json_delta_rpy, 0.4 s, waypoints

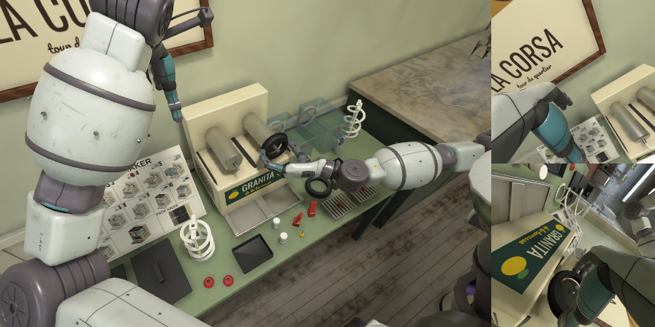R 662 -128 251, 100 -5 0, 5 100 0, 95, tips 21 1 154, 29 116 155, 6 116 154. L 723 179 547, 0 0 -100, -100 0 0, 119, tips 21 14 152, 30 -130 154, 6 -130 154. Base. Camera 214 276 869, 56 -34 -75, -54 -84 -2

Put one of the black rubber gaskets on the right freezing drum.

{"right": {"position": {"x": 21.5, "y": -1.4, "z": -0.1}, "grip": 0.67, "thumb": {"thumb_x": 0.4, "thumb_y": 27.5, "thumb_z": 0.0}, "index": {"index_x": -1.1, "index_y": -15.1, "index_z": 1.1}, "middle": {"middle_x": 0.8, "middle_y": -11.0, "middle_z": -0.8}}, "left": {"position": {"x": -0.4, "y": -0.1, "z": 0.4}}}
